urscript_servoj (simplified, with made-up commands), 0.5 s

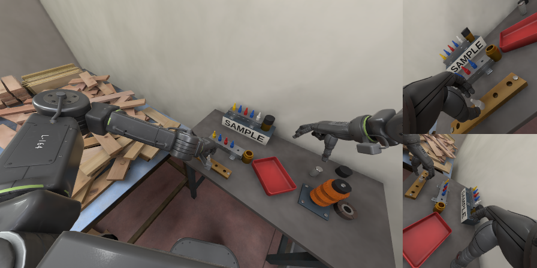R joints 86 83 -75 125 89 -63 12, 446 -276 182, 0 0 -100, 85 53 0, 81, tips 13 -11 103, 20 89 104, 5 90 105, -9 33 56, -18 33 51. L joints 94 38 -111 129 37 -61 82, 443 38 54, 7 -4 -100, -88 46 -8, 27, tips 12 -20 104, 20 -59 105, 6 -59 105, -8 -34 55, -18 -33 49. Torso joints 706. Base. Camera 132 13 516, 67 12 -73, 17 -98 0
right: servoj([1.5006, 1.4428, -1.3048, 2.1806, 1.5508, -1.1010, 0.2056])
right: rq_move(0)
right: set_thumb([0.013, -0.011, 0.103])
right: set_index([0.020, 0.089, 0.104])
right: set_middle([0.005, 0.090, 0.105])
right: set_ring([-0.009, 0.033, 0.056])
right: set_little([-0.018, 0.033, 0.051])
left: servoj([1.6342, 0.6678, -1.9440, 2.2521, 0.6392, -1.0570, 1.4269])
left: rq_move(169)
left: set_thumb([0.012, -0.020, 0.104])
left: set_index([0.020, -0.059, 0.105])
left: set_middle([0.006, -0.059, 0.105])
left: set_ring([-0.008, -0.034, 0.055])
left: set_little([-0.018, -0.033, 0.049])
set_torso([0.706])
set_base([0.000, 0.000, 0.0000])

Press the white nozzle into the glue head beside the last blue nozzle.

right: servoj([1.5083, 1.4413, -1.2988, 2.1795, 1.5584, -1.1118, 0.2060])
right: set_thumb([0.013, -0.010, 0.103])
left: servoj([1.6093, 0.6571, -1.9735, 2.2362, 0.5902, -1.0441, 1.4502])
left: set_index([0.020, -0.060, 0.105])
set_torso([0.702])
set_base([0.000, 0.000, 0.0004])
